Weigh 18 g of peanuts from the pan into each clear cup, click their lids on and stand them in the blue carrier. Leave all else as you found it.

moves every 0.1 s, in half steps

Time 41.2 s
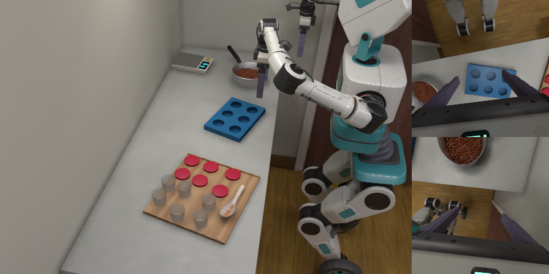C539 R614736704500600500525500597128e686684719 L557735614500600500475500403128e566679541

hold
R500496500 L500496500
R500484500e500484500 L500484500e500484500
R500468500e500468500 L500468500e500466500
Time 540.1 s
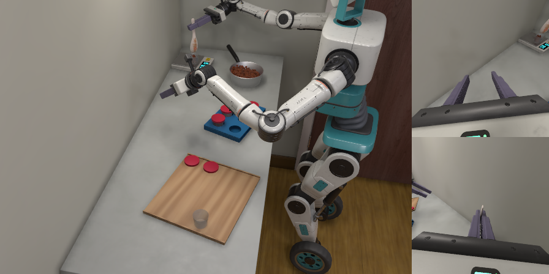C539 R479718723417526450452513587003e594703709 L462733604446563556572500569067e551708515

R516474470515500510500
R526474461518498513500
R543480446523494516500
R564488435522488517500
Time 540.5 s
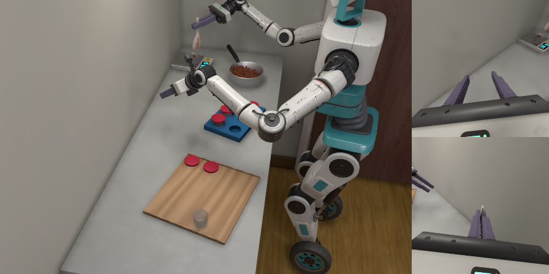C539 R486713714415526454451494587003e596720698 L462733604446563556572500569067e551708515

R587498427517482514500
R603504424512478511500e540572459
R609508424509476510500e541562461
R607508425509474510500e542556467
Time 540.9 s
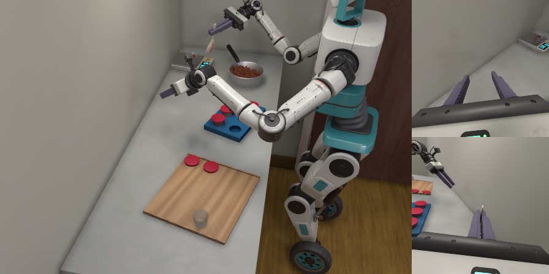C539 R507714698420524445441481578003e605737688 L462733604446563556572500569067e551708515

R608508427509474510500e553552480
R608508427509476510500e568552499
R608510429509476510500e583550513
R609512431509474510500e590546522
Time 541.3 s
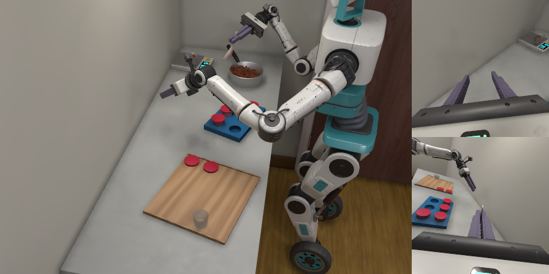C539 R528716684427524436432472568003e620749686 L462733604446563556572500569067e551708515

R609510431509474508500e596538528
R605510432507476508500e586530515
R597510438507478508500e579522508
R578508452506482507500e568514513
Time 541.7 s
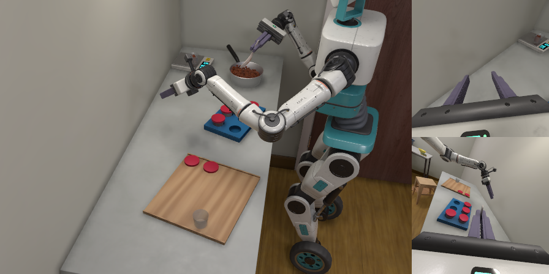C539 R554719667438524425423463552003e640757689 L462733604446563556572500569067e551708515

R554506470504486505500
R529504485503492503500
R509500495
R500500500500498500500
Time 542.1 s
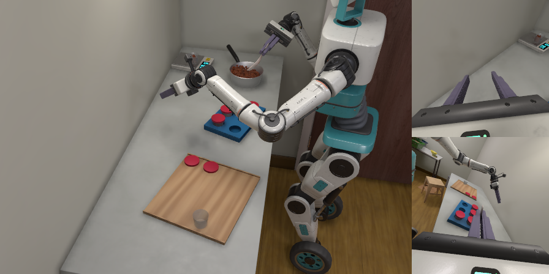C539 R561720663442524422421460547003e646758690 L462733604446563556572500569067e551708515

hold
hold
B500500497
B500500488
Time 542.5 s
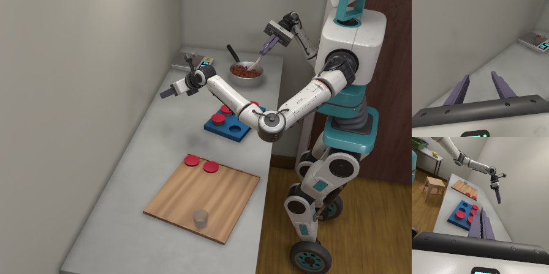C539 R561720663443524422421460546003e646757690 L462733604446563556572500569067e551708515

B500500475
R501500502 L501500504 B500500463
B500500452
L499500502 B500500442
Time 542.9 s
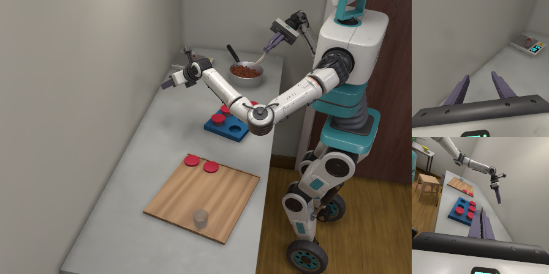C539 R568719672434524429426460554003e654757690 L463733624453563562579500561067e541708526

R502500501 L499500502 B500500434
B500500429
B500500426
B500500426
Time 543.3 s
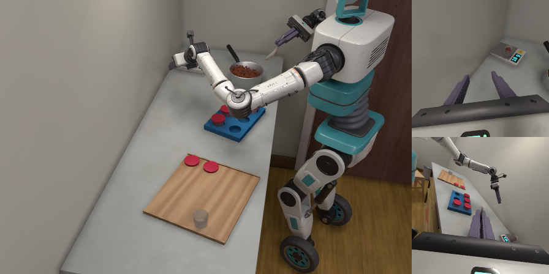C539 R583720687421524444440460569003e672757686 L470733663467563570591500542067e526708551

L500500500500502500500 B500500427
B500500431
B500500437
B500500445
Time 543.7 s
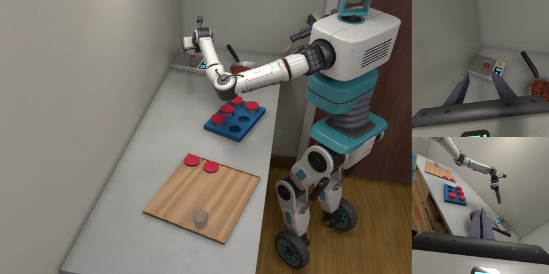C539 R600720698411524460454460579003e688757679 L484733696482563575597500524067e517708578

B500500455
R498500499 L499498498 B500500467
L499498496 B500500480
B500500492
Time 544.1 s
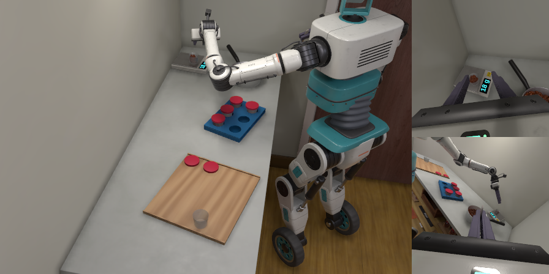C539 R611720703407524472464460585003e695757674 L497733716492563577599500511067e514708592

L499502496500498500500
hold
hold
hold
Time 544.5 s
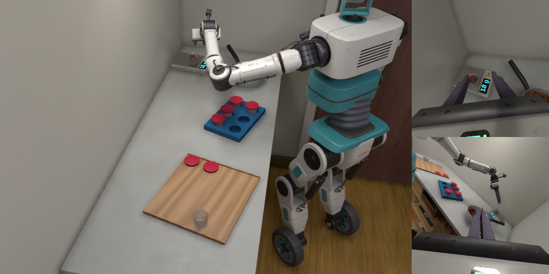C539 R611719703407524472464460585003e695757674 L497733715491563577599500512067e514708591

L494506508498496501500
L485514519498492499500
L473526535495484497500
L460534547491478498500
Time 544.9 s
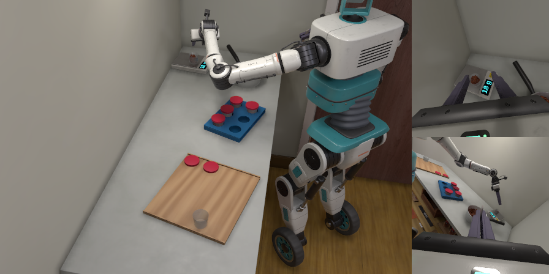C539 R611719703407524472465460585003e695757674 L494735718488564576599499516067e515709597

L457540554489476499500
L457538552491476498500
L468528539494480500500
L480516523496488501500
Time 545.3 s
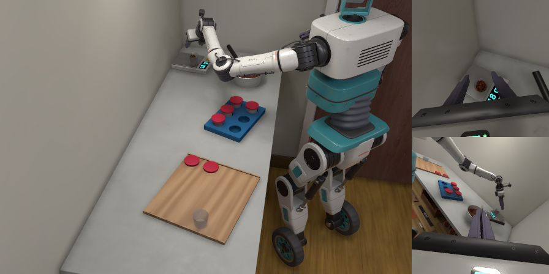C539 R611720703407524472465460585003e695757674 L485744730476570567594499534067e519710613

L490508509498494501500
hold
hold
hold
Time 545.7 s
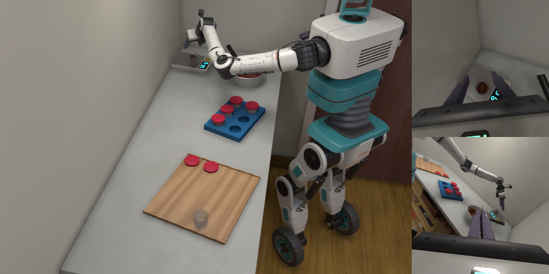C539 R611720703407524472465460585003e695757674 L484745731474571566593500536067e520709615

L500508500
L500518500
L500532500
L498544499
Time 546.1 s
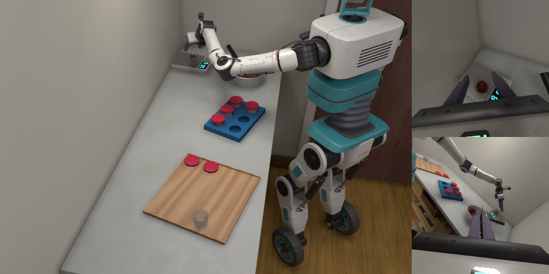C539 R611719703407524472465460585003e695757674 L483750731474571566593500536067e520711615

L499550498
L499548498
L500536500500498500500
L500522500
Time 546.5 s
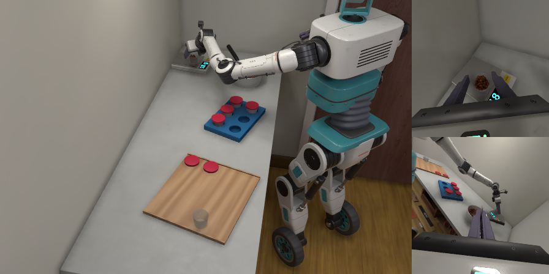C539 R611719703407524472465460585003e695757674 L483759731474571566593500537067e521715615

L500510500
L499504498
hold
L500500500500500500482
hold
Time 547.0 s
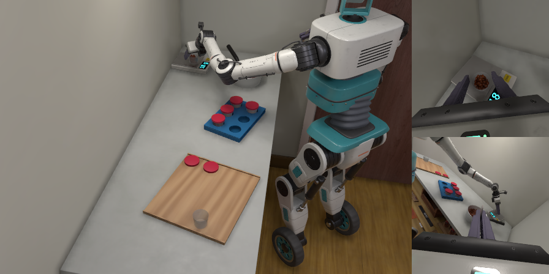C539 R611719703407524472465460585003e695757674 L483760731474571566593500537067e522715614

hold
hold
hold
hold
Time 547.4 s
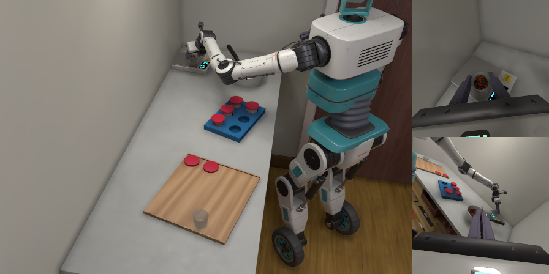C539 R611720703407524472465460585003e695757674 L483760731474571566593500537051e522715615

hold
hold
L500486500
L502472499
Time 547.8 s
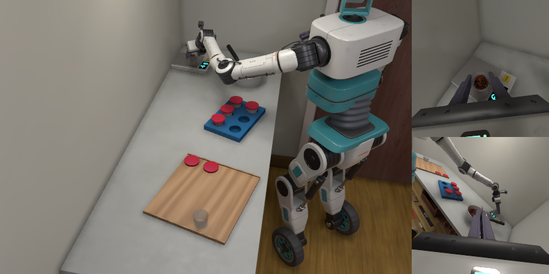C539 R611720703407524472465460585003e695757674 L483758731474571566593500537051e522715615

L513456496500502500500
L529448494
L549458488500504500500
L560476485500506500500
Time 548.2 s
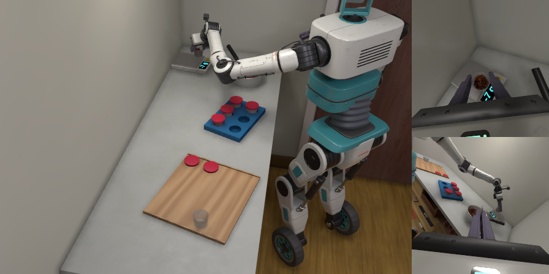C539 R611719703407524472464460585003e695757674 L490749729475571566593500536051e519713612

L552492487500506500500
L537498491500504500500
L519502494
hold
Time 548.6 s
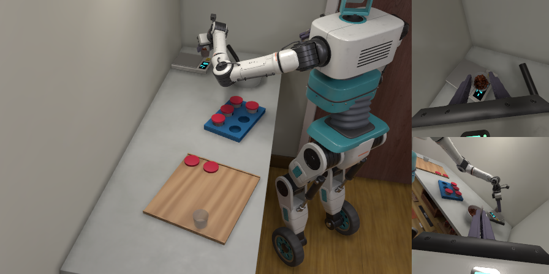C539 R611720703407524472465460585003e695757674 L498748727476570567594500533051e519713608

hold
hold
B500500501
B500500507
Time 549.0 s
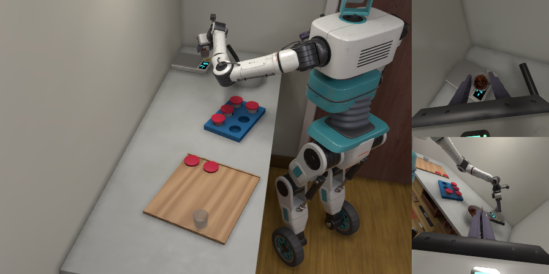C539 R611719703407524472464460585003e695757674 L498748727477571567594500533051e519713608

B500500516
B500500526
R498500499 L498500499 B500500536
B500500545
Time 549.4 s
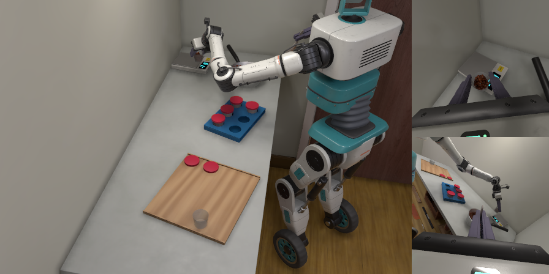C539 R604720700409524465458460582003e690757677 L489748716472571565592500540051e519713599

L497500497 B500500554
B500500561
B500500566
B500500571
